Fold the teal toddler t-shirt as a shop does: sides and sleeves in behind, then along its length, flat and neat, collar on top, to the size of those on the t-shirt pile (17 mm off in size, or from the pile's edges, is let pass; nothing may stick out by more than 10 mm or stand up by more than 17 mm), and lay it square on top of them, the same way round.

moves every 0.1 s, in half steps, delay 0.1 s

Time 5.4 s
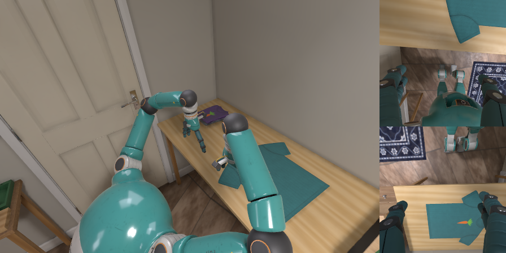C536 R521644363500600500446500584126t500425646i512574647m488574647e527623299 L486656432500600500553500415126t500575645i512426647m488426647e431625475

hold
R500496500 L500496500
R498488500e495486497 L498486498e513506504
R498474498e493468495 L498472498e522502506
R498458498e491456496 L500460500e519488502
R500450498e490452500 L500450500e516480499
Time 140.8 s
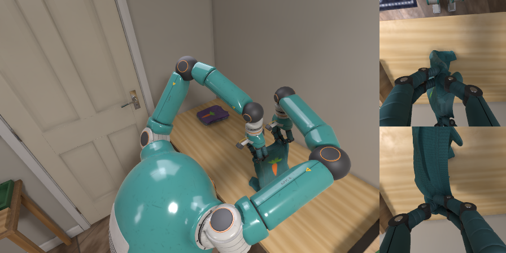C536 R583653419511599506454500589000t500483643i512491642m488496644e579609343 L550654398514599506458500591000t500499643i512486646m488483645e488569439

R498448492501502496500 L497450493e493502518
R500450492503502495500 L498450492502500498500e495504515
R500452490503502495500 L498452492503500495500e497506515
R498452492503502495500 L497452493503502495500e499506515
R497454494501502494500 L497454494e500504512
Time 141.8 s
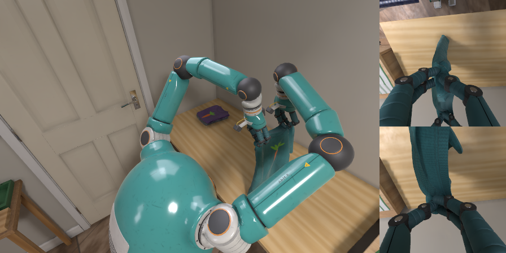C536 R582629415519598509457500590000t500483643i512491642m488496644e575597340 L548630395520598509461500592000t500499643i512486646m488483645e486570445

R499474496502500498500 L499472496
R499476496502500498500 L497476496502502498500
R499480496502500498500 L497482496e500502500
L498488498e503504504
hold
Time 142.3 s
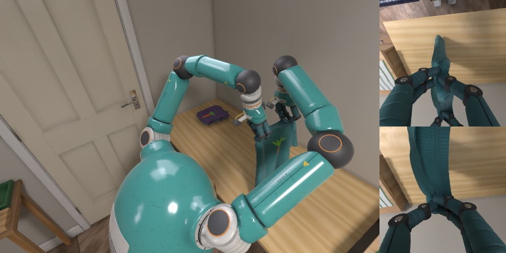C536 R582622414521597510457500590000t500483643i512491642m488496644e573594339 L548623394522597509461500592000t500499643i512486646m488483645e486570446

R500500502
L500502500
hold
hold
R500498500
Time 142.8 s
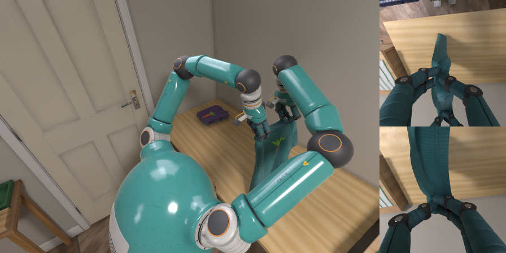C536 R582622414521597510457500590000t500483643i512491642m488496644e573594340 L548623394522597509461500592000t500499643i512486646m488483645e486570446

hold
hold
hold
R502500502
hold
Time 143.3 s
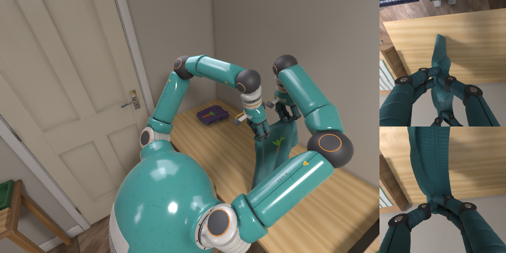C536 R582622414521597510457500590000t500483643i512491642m488496644e573593340 L548623394522597509461500592000t500499643i512486646m488483645e486570446

hold
hold
hold
hold
hold
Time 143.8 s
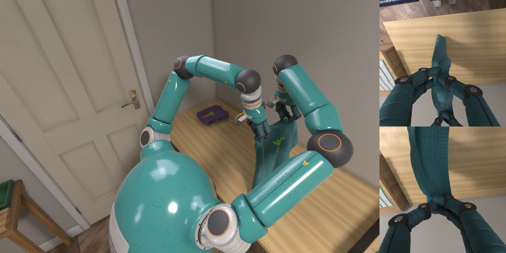C536 R582622414521597510457500590000t500483643i512491642m488496644e573593340 L548623394522597509461500592000t500499643i512486646m488483645e486570446

hold
hold
hold
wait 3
R494498509502500500500 L494498509502500500500
R487496519504500501500 L487494519504500501500
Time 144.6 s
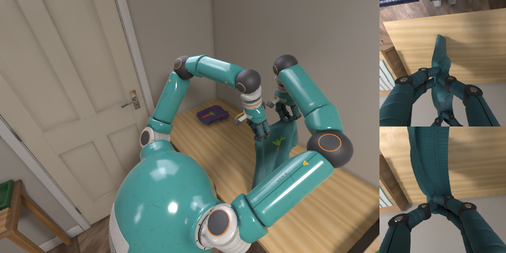C536 R582622414521597510457500590000t500483643i512491642m488496644e573593340 L548623394522597509461500592000t500499643i512486646m488483645e486570446

R483494528507500503500 L483492528507500503500
R480492534507500503500 L480492534507500503500e490506520
R477492539509500502500 L477492539509500502500e491512528
R474492544509500504500 L474492544509500504500e487508527
R472490546511500506500 L470492547511500504500e478502525
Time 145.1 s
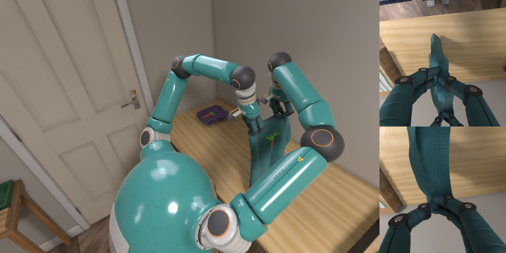C536 R577620422519597516457494590000t500483643i512491642m488496644e571593345 L543622402520597515461494592000t500499643i512486646m488483645e483571451

R469492551511500506500 L469490549511500506500
R468494553511500504500 L467490551513500506500
R466492556513500504500 L466492556513500506500
R464494558513500506500 L464494558513500506500
R465496560513500506500e476498531 L462496558513498506500
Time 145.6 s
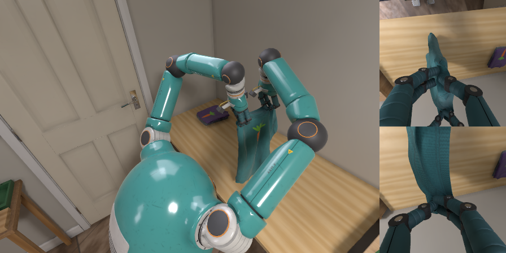C536 R568618437514596526458482589000t500483643i512491642m488496644e566593354 L534619416516595525462482591000t500499643i512486646m488483645e476572458

R465498562515500505500 L463498560513498506500
R465498560515500505500 L463500560513500506500
R465502560513500506500 L462500558516500507500
R465502560515500505500 L462500558516500507500
R464500558515500503500m500482489 L464500558513500506500
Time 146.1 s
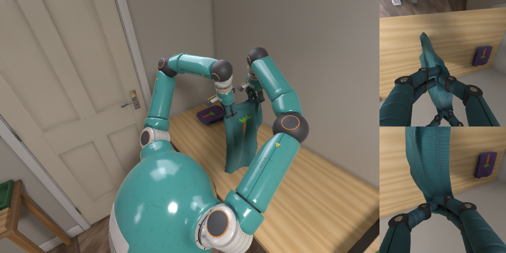C536 R558617453509592537459469586000t500483643i512491642m488496644e559594364 L524619433510592538463469587000t500499643i512487646m488483645e466574465

R466500556515502503500 L466502556513500506500e461510522
R466502554515502503500 L466502554513500506500
R467504551515500501500e476504525 L467502549513500506500
R471502548513500502500e475504519 L470502547511500504500
R474504544513502502500e478504523 L474502544511500504500
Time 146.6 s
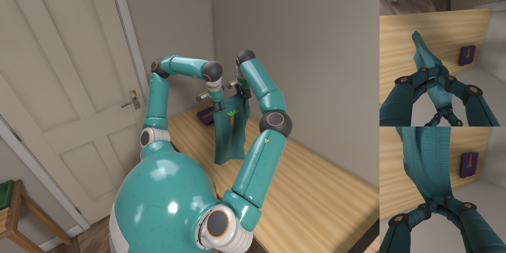C536 R548618469507587549461457581000t500483643i512491642m488496644e551596372 L514619449506587549465456583000t500499643i512487646m488483645e457578472

R475504539513502502500 L475504539509500504500
R478504535510502500500 L478504533509500504500
R483504530508502500500 L483504528507500503500
R488504521506500501500 L486504521505500503500
R496510503 L496510503504500501500e495496497
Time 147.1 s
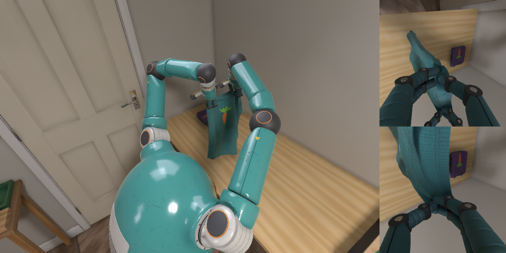C536 R542619479506582557463449578000t500483643i512491642m488496644e546598377 L508620459503583555467449579000t500499643i512487646m488483645e450582476

R509518486502500500500 L509518484
R518524476 L515522475500502500500
R519526474 L517524474
R517528474 L515526475500502500500
R517528472 L517528472
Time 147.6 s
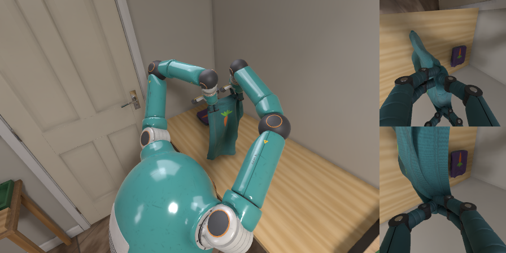C536 R544624476506581559463447576000t500483643i512491642m488496644e554600373 L510625456503582557468447578000t500499643i512487646m488483645e453580474

R517530472e535506471 L517528470500502500500
R519532470498500500500 L519530470498502500500
R519532470 L519532470498502498500
R521534471496498501500 L519534470498502498500
R521536470496498501500 L520534468496502501500
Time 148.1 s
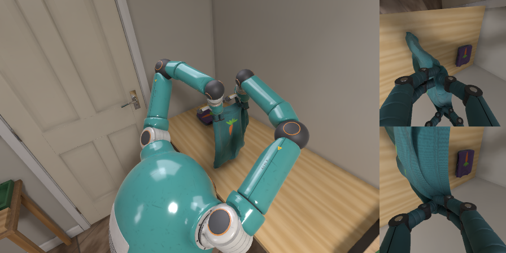C536 R548632468507581558464448577000t500483643i512491642m488496644e564603365 L515633448504583556469447579000t500499643i512487646m488483645e462579471

R522538467494498501500 L520536468494502501500
R522536467494498501500 L522536467494502499500
R521538470494498499500 L522538467494502499500e533498483
R523540469492498500500 L522538467494500499500
R524538467492498502500 L522538467494500499500
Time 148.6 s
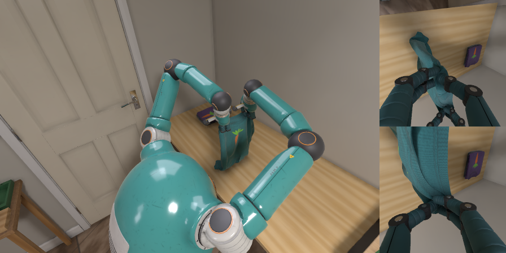C536 R554642460505584554462451579000t500483643i512491642m488496644e571608358 L520644439504585552470451582000t500499643i512487646m488483645e473579467

R524540465492498502500 L522540467492502500500
R524542465492498500500e519514474 L524542465492502500500
R524542467492498500500e516510477 L524542465492500500500
R524542467490498502500 L522542465492500500500
R524542465490498502500 L524542465492502500500
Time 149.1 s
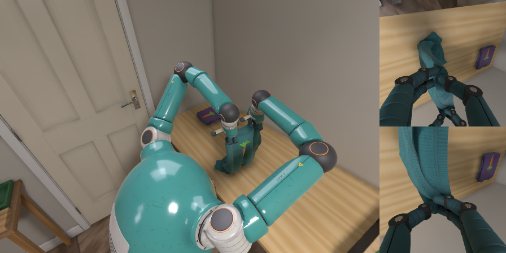C536 R562655449504588547461458582000t500483643i512491642m488496644e578613350 L528656429505589546470457585000t500499643i512487646m488483645e487582462

R524546465490498502500 L524544465490502500500e534508475
R526542464492498502500 L524542465490502500500e525490461
R526542464492498502500 L526540464492502500500e523484453
R525544462492498502500 L525542462494500501500e527486450
R524542465494498501500 L525542462494500501500e529492450
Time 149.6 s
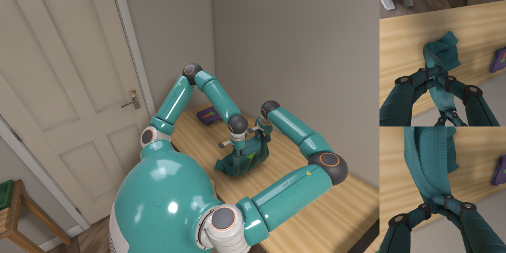C536 R568667439501592540460464584000t500483643i512491642m488496644e583619342 L535668419505592539471464589000t500499643i512487646m488483645e495581451

R526542464494498501500 L523542463494502501500e529496452
R525542462494498501500 L523542463494502499500e530502453
R523542463494500501500 L523540463494502499500e530508455
R523544463494500501500 L524542465494502501500e531514459
R524540465494498501500 L524540465494502501500e529516462
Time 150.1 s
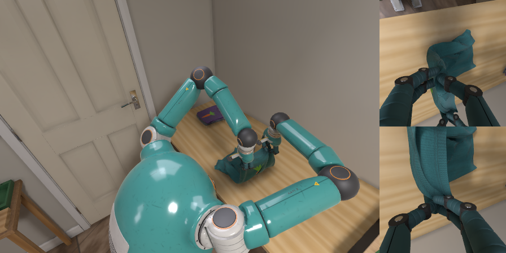C536 R575678430500594535459468586000t500483643i512491642m488496644e586624336 L541679410504594535472468591000t500499643i512487646m488483645e502582440

R526542464494498501500 L524540465494502501500e530522466
R524540465494498501500 L524540465e530526468
R524540467494500501500 L524540465496502501500e529528470
R522538467494500501500 L522540465494502501500e526524466
R522538467494498501500 L522538467
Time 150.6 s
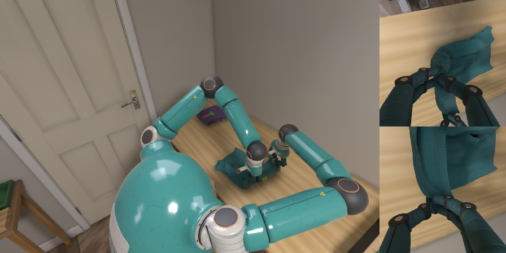C536 R581689420499595530459472587000t500483643i512491642m488496644e588629329 L547690400503595531474471592000t500499643i512487646m488483645e511588431

R522536467496498501500 L522536467496502501500
R522540467496500503500 L520538468496502501500
R523536469496500503500 L521536470496502499500
R521534470496500501500i500489493 L521534470496500499500
R519534472496500501500 L519532470496500501500
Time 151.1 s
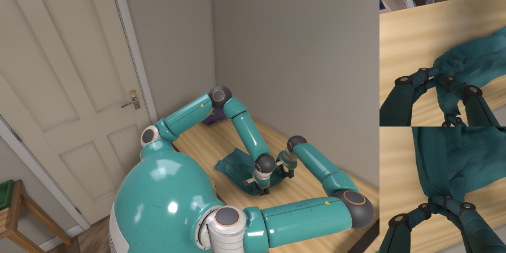C536 R587699411496596526459475587000t500483643i512490641m488496644e589634322 L553701391503596527475475594000t500499643i512487646m488483645e518597423

R519532472496498501500 L519532470496502501500
R519530472496498501500 L519532474496502501500
R519528474496500501500 L517530474
R518528476496500501500 L515526475498502500500
R516528477 L516526477498502500500
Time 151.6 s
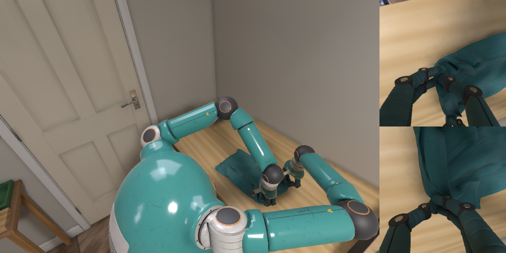C536 R593708403495597522458478588000t500483643i512489641m488496644e589638317 L559710383502597524476477594000t500499643i512486646m488483645e523606417

R514526479498500500500e500504490 L514524479498502500500
R513522481496500503500 L513522481498502500500
R508510488 L508512488498502500500
hold
R500500500 L500500500
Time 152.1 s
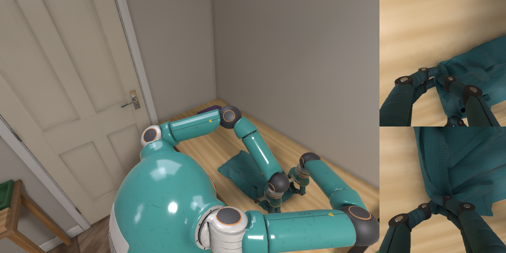C536 R596714398494598520458479589000t500483643i512489641m488496644e589639315 L562715378502598522478479595000t500499643i512487646m488483645e525614413

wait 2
Lt500489492i500514494m500511496
Lt500512501i500498499m500499500
Lt500526502i500487500m500490501
Lt500529503i500484501m500488502
Lt500524502
